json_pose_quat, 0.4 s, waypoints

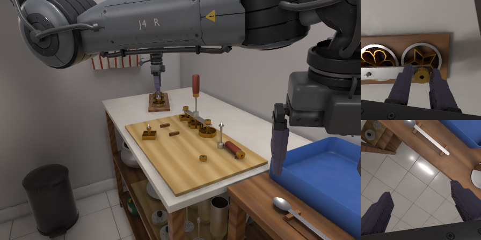R 529 -378 238, 9 13 -99, 96 -28 5, 94. L 223 712 79, 0 0 -100, 13 99 0, 31. Base. Camera 347 -641 417, 0 92 -38, 100 -1 -3
{"right": {"position": [0.529, -0.378, 0.238], "rotation": [0.024, -0.797, -0.599, -0.073], "gripper": 0.094}, "left": {"position": [0.223, 0.712, 0.079], "rotation": [0.002, 0.067, 0.998, -0.001], "gripper": 0.031}, "base": [0.000, 0.000, 0.000]}

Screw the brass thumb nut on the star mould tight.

{"right": {"position": [0.529, -0.377, 0.237]}, "left": {"position": [0.224, 0.713, 0.080], "rotation": [0.002, 0.070, 0.998, 0.000], "gripper": 0.000}}
